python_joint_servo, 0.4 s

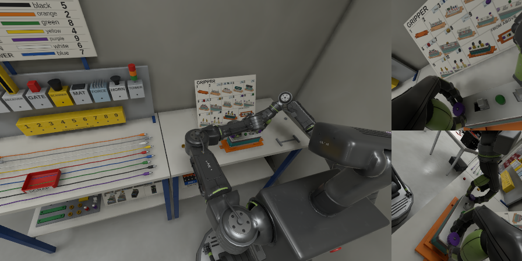R joints 62 38 -42 74 95 -98 -65, 518 -220 97, -1 -1 -100, -9 100 0, 22, tips 16 28 124, 24 65 125, 6 65 125, -10 41 58, -22 41 52. L joints 87 5 -90 89 50 -95 98, 519 -50 97, 1 -1 -100, -96 -27 -1, 22, tips 14 -27 125, 24 -65 125, 6 -65 125, -9 -41 58, -21 -41 53. Torso joints 351. Base. Camera -40 387 815, 65 -24 -72, -29 -96 7
right.servo_j([1.089, 0.662, -0.731, 1.291, 1.652, -1.706, -1.138])
right.gripper.move(0.022)
right.move_thumb(0.016, 0.028, 0.124)
right.move_index(0.024, 0.065, 0.125)
right.move_middle(0.006, 0.065, 0.125)
right.move_ring(-0.010, 0.041, 0.058)
right.move_little(-0.022, 0.041, 0.052)
left.servo_j([1.522, 0.095, -1.564, 1.557, 0.871, -1.662, 1.711])
left.gripper.move(0.022)
left.move_thumb(0.014, -0.027, 0.125)
left.move_index(0.024, -0.065, 0.125)
left.move_middle(0.006, -0.065, 0.125)
left.move_ring(-0.009, -0.041, 0.058)
left.move_little(-0.021, -0.041, 0.053)
torso.move(0.351)
base.move(0.000, 0.000, 0.000)

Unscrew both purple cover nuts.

right.servo_j([0.912, 0.833, -0.673, 1.715, 1.321, -1.357, -0.234])
right.gripper.move(0.026)
right.move_thumb(0.016, 0.026, 0.124)
right.move_index(0.024, 0.068, 0.125)
right.move_middle(0.006, 0.067, 0.125)
right.move_ring(-0.010, 0.041, 0.059)
right.move_little(-0.022, 0.040, 0.054)
left.servo_j([1.525, 0.322, -1.570, 1.661, 1.023, -1.125, 0.918])
left.gripper.move(0.026)
left.move_thumb(0.015, -0.026, 0.125)
left.move_index(0.023, -0.066, 0.125)
left.move_middle(0.006, -0.068, 0.125)
left.move_ring(-0.010, -0.040, 0.058)
torso.move(0.353)
